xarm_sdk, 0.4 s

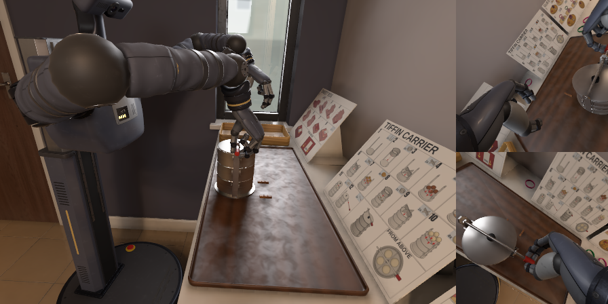R 497 -77 189, -40 8 -92, 91 18 -38, 9, tips 15 36 125, 23 60 125, 6 59 125, -10 43 56, -22 42 51. L 525 198 267, 0 0 -100, -93 37 0, 41, tips 15 -19 124, 24 -75 125, 6 -75 125, -10 -40 66, -22 -39 59. Base. Camera 574 -708 454, -15 91 -39, 98 18 3
right.set_servo_cartesian([497.3, -77.3, 189.5, -157.6, -8.1, 97.9])
right.set_gripper_position(78)
right.move_thumb(15.4, 35.7, 124.5)
right.move_index(23.4, 59.9, 125.1)
right.move_middle(6.5, 59.1, 125.0)
right.move_ring(-10.2, 42.8, 56.1)
right.move_little(-21.8, 41.6, 51.0)
left.set_servo_cartesian([524.9, 197.8, 267.2, -180.0, -0.1, -111.6])
left.set_gripper_position(364)
left.move_thumb(15.1, -18.9, 124.1)
left.move_index(23.6, -75.0, 125.3)
left.move_middle(6.4, -75.1, 124.9)
left.move_ring(-10.3, -39.8, 65.8)
left.move_little(-21.7, -38.7, 59.3)
base.move(0.0, 0.0, 0.0)

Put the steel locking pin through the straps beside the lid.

right.set_servo_cartesian([496.9, -71.8, 189.2, -157.6, -8.1, 97.9])
right.set_gripper_position(0)
right.move_thumb(16.3, 50.9, 119.3)
right.move_index(22.3, 53.0, 122.4)
right.move_middle(5.8, 50.4, 121.2)
right.move_ring(-10.3, 43.0, 56.0)
right.move_little(-21.4, 41.6, 50.9)
left.set_servo_cartesian([524.9, 198.1, 267.1, -180.0, -0.1, -111.6])
left.set_gripper_position(365)
left.move_thumb(15.2, -18.7, 124.1)
left.move_index(23.6, -75.5, 125.2)
left.move_middle(6.3, -75.2, 124.9)
left.move_ring(-10.4, -40.1, 65.3)
left.move_little(-21.4, -38.6, 59.2)
